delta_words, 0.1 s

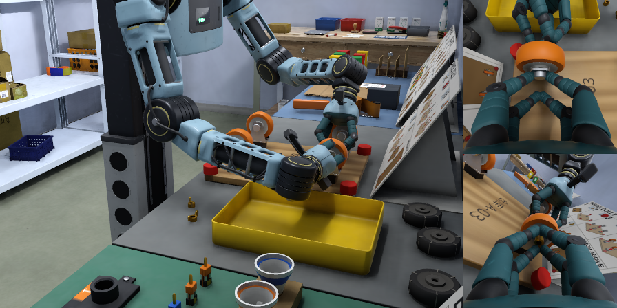R 210 384 1047, 42 14 90, 72 -65 -24, 0, tips 19 -6 130, 19 5 130, -19 7 131, -19 -8 131. L 244 398 1120, -24 77 -60, -93 -1 37, 14, tips 18 15 130, 19 -15 131, -19 -4 130, -19 5 130. Base. Camera 1316, 0 34 94, 100 1 0

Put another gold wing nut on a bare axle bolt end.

R right 3 near 2 tipaway 16 cw 2 tipleft 34t500508496i500488494m500484492r500516492 L left 1 near 2 tipaway 0 close 14t500470483i500542469m500538465r500462465 B500500500
